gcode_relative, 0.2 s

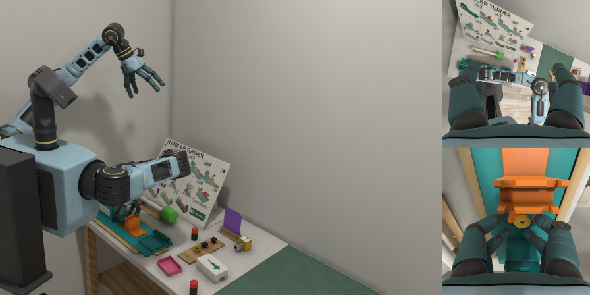R 426 6 813, 2 5 -100, -95 30 0, 26, tips 19 -19 131, 19 24 132, -19 20 131, -19 -19 131. L 454 -67 1368, 35 -36 -87, -7 -93 36, 112, tips 19 66 131, 19 -66 131, -19 -66 131, -19 66 131. Base. Camera -724 -928 1697, 85 39 -35, 44 -90 7

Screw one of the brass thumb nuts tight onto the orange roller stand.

T1 G91 G1 X-0.3 Y-0.4 Z0.2 A0.0 B0.0 C0.0 S10.6
T1 M100 (index) 0.0 -2.2 -1.0
T2 G91 G1 X-0.6 Y-1.1 Z0.1
